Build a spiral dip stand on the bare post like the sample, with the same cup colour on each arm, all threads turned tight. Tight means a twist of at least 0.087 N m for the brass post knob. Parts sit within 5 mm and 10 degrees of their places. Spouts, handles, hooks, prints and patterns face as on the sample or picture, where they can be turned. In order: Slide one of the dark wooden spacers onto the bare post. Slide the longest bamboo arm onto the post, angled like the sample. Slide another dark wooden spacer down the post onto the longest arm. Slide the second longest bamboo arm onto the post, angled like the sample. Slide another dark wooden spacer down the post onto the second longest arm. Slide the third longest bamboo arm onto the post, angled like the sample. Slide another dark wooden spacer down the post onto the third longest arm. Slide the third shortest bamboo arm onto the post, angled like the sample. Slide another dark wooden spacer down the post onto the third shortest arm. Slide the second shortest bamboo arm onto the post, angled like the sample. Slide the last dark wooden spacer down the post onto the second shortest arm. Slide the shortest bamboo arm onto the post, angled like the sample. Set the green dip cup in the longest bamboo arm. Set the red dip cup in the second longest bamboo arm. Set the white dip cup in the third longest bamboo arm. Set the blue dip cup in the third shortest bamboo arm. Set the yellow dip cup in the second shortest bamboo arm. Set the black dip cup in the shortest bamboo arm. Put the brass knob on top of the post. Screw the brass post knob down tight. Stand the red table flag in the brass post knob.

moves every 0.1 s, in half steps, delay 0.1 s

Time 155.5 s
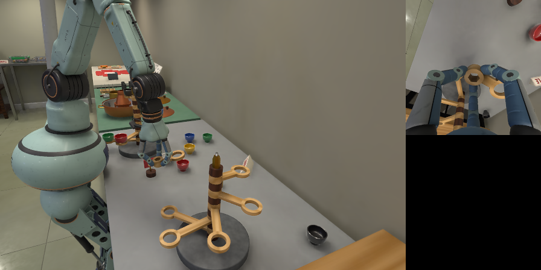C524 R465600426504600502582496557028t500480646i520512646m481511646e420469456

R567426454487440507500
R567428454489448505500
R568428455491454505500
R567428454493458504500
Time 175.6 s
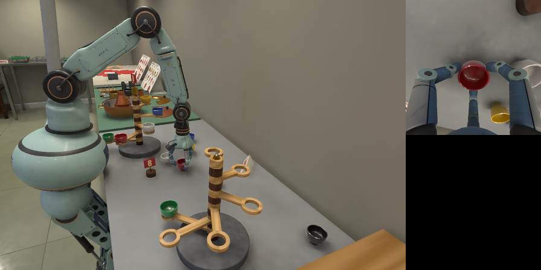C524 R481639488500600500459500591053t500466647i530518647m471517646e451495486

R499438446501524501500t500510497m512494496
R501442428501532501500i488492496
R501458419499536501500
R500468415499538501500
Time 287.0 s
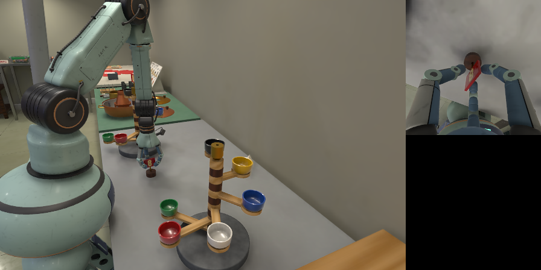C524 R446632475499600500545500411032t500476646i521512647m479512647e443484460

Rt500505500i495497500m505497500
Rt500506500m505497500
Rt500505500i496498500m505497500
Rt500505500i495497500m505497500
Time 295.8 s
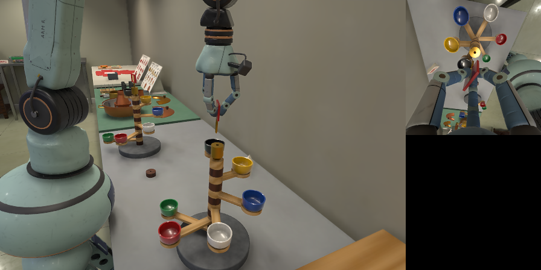C524 R508544389500600505400500496003t500487646i507503646m493503646e427458405

hold
R500500500t500511495i488494493m511495493
hold
hold
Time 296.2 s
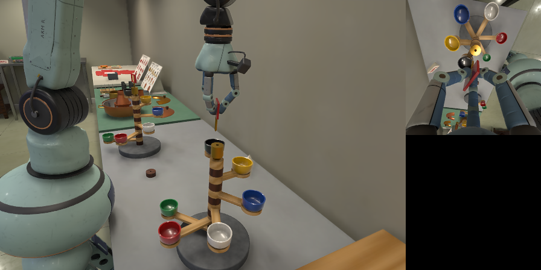C524 R508543389500600505400500496002t500487646i507504646m494504646e427458405

R500502497
R502504493501500499500
R502504490
R502504490501500499500
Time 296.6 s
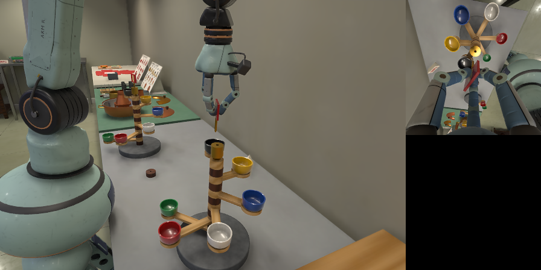C524 R508544388500600506400501496002t500488646i507504646m494504646e427458405

R502506490500500497500
R502506490t500510496i489493493m510492493
R500508492501500499500
R502510493
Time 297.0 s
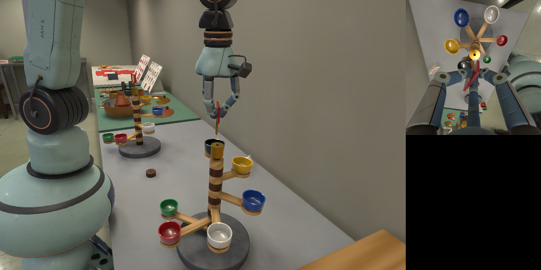C524 R508545386502600506400502496002t500488646i507504646m494504646e427458404

R502510493501502499500t500510495m510494493
R502508493
R502508493
R502508493501500499500
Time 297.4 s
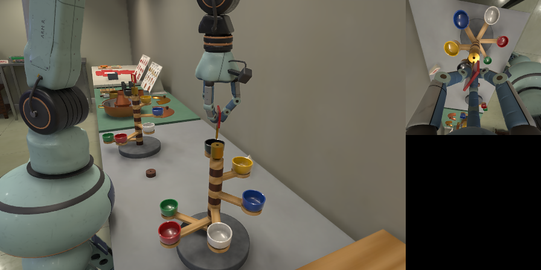C524 R509547385502600507400503497002t500488647i507504646m494504645e428458404

R500510494
R500510497
R500510500
R500512500
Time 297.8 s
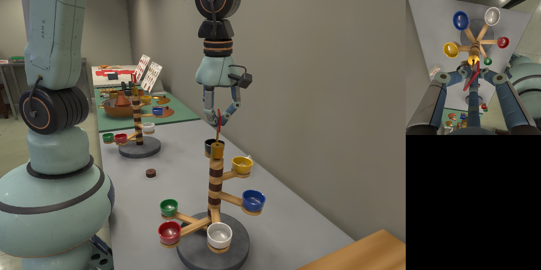C524 R509549384503600508400503497002t500488646i506504646m494504645e429459403

R500512500
R500512500
R500512500
R500512500
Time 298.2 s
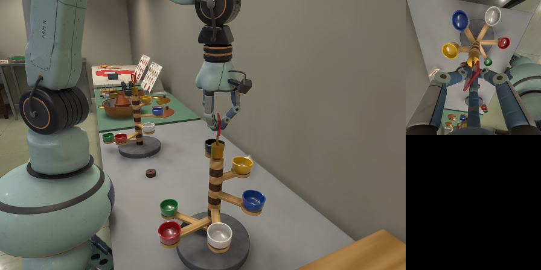C524 R509552384503600508400503497002t500488646i506504646m494504645e430459403

R500510500
R500508500
hold
hold
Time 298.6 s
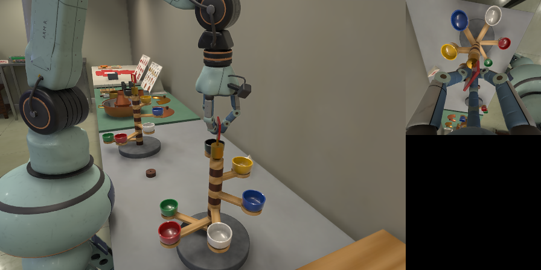C524 R509554384503600508400503497002t500488646i506504646m494504645e430459403

hold
R503500500498500504500
R504500502497502508500
R507500502495502510500
R507500502495500510500
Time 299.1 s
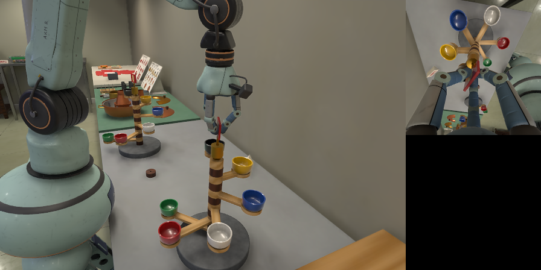C524 R509554384500600507400500497002t500488646i506504646m494504645e432459403

R504500502498500507500
hold
hold
Rt500507497i492495495m508495496
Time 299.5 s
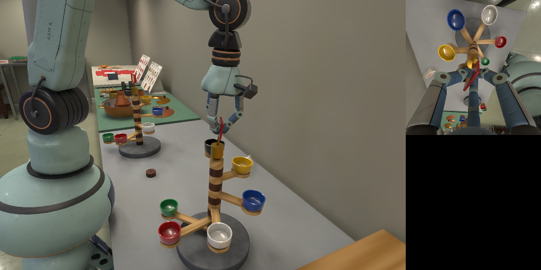C524 R510554384495600505400495498002t500488646i506504646m494504645e435460402

Rt500502499i497498499m503498499
Rt500499500i501500500m499500500
Rt500497500i503501500m497501500
R500490500t500495499i504502499m496502499
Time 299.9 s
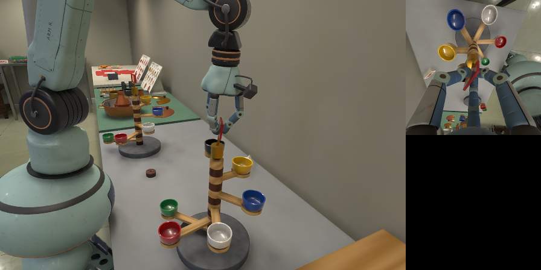C524 R510554384495600505400495498005t500486647i508505646m493505646e435460402

R500476500t500483499i517510500m483509500
R501458499t500473499i526515500m474514500
R503446497t500472500i529516501m471517501
R504434496
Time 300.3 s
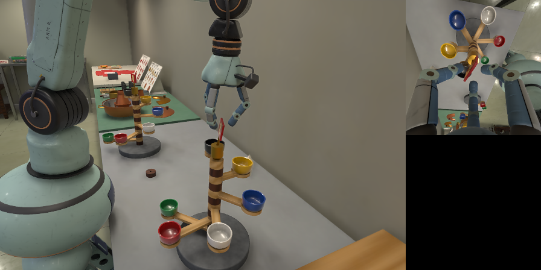C524 R510547384495600505400496498047t500465646i526515646m474515646e434460403

R503428494i511506500
R502434496
R501448499m498501500
R503464500
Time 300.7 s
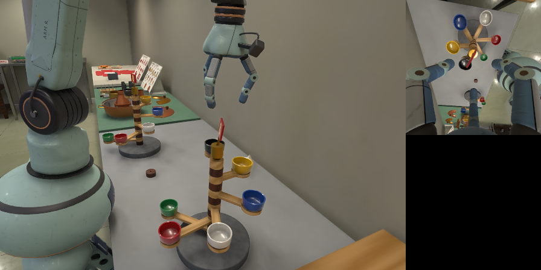C524 R511533383496600505400496498079t500452646i541524647m459524647e431459403

R501478499m499500500
R501490499
hold
hold
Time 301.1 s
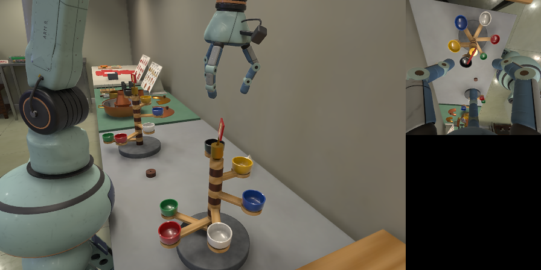C524 R511529383495600505400496498079t500452646i541524647m459524647e431459403

hold
hold
hold
hold
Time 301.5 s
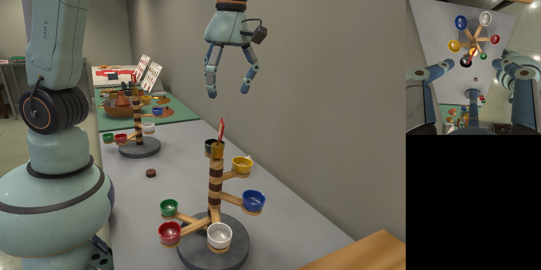C524 R511529383495600505400495498079t500452646i541524647m459524647e431459403

hold
hold
hold
hold
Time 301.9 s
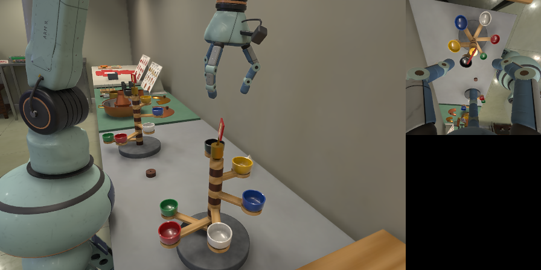C524 R511529383495600505400495498079t500452646i541524647m459524647e431459403

done
